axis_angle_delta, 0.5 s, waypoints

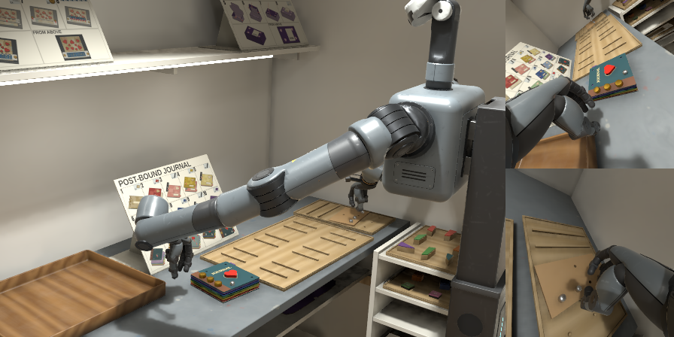R 446 -541 51, 3 -1 -100, 60 -80 3, 12, tips 17 27 108, 26 66 109, 6 44 75, -13 40 67. L 602 309 89, -1 0 -100, -17 98 0, 29, tips 17 -24 124, 26 -70 125, 6 -70 124, -13 -40 67. Base. Camera -353 1505 806, 50 -82 -27, -85 -53 3

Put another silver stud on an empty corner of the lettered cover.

right position: -0.3 0.0 -4.1; rotation: -0.68 -0.47 -0.56 0.8; gripper: 1.2; thumb: 0.0 0.1 0.0; index: 0.0 -0.2 0.0; middle: 0.0 0.0 0.0; ring: 0.0 0.0 0.0
left position: 0.0 0.0 0.0; gripper: 3.0; thumb: 0.0 0.0 0.0; index: 0.1 -0.1 0.0; middle: 0.0 0.0 0.1; ring: 0.0 0.0 -0.1
base: 0.0 0.0 0.0
